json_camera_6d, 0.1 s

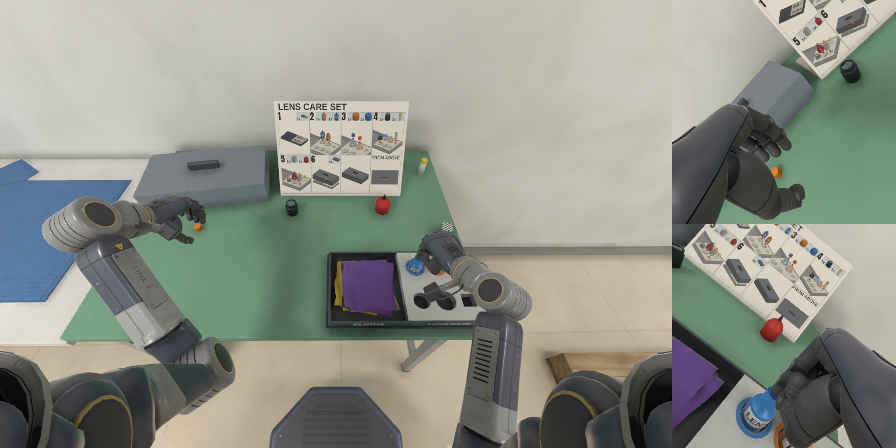R 216 81 667, -15 30 94, -18 -95 27, 0, tips 21 44 80, 18 47 124, 6 43 74, -10 40 66, -23 38 60. L -339 12 623, 2 51 86, -17 85 -50, 40, tips 15 -19 124, 21 -74 125, 4 -74 125, -12 -75 122, -28 -77 109. Base. Head 0 52. Camera 1499, 0 -62 -78
{"right": {"position": [0.216, 0.081, 0.667], "rotation": [-0.972, 0.126, -0.196, -0.178, -0.945, 0.273], "gripper": 0.000, "thumb": [0.021, 0.044, 0.080], "index": [0.018, 0.047, 0.124], "middle": [0.006, 0.043, 0.074], "ring": [-0.010, 0.040, 0.066], "little": [-0.023, 0.038, 0.060]}, "left": {"position": [-0.339, 0.012, 0.623], "rotation": [0.985, 0.137, -0.105, -0.171, 0.851, -0.497], "gripper": 0.040, "thumb": [0.015, -0.019, 0.124], "index": [0.021, -0.074, 0.125], "middle": [0.004, -0.074, 0.125], "ring": [-0.012, -0.075, 0.122], "little": [-0.028, -0.077, 0.109]}, "base": [0.000, 0.000, 0.000], "head": [0.000, 0.900]}

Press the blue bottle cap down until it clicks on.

{"right": {"position": [0.215, 0.101, 0.687], "rotation": [-0.971, 0.123, -0.203, -0.184, -0.930, 0.319], "gripper": 0.000, "thumb": [0.021, 0.044, 0.080], "index": [0.019, 0.037, 0.119], "middle": [0.006, 0.043, 0.075], "ring": [-0.010, 0.040, 0.067], "little": [-0.022, 0.038, 0.060]}, "left": {"position": [-0.338, 0.011, 0.624], "rotation": [0.985, 0.137, -0.105, -0.171, 0.849, -0.500], "gripper": 0.039, "thumb": [0.015, -0.020, 0.124], "index": [0.021, -0.074, 0.125], "middle": [0.004, -0.074, 0.125], "ring": [-0.012, -0.076, 0.122], "little": [-0.028, -0.078, 0.109]}, "base": [0.000, 0.000, 0.000], "head": [0.002, 0.898]}
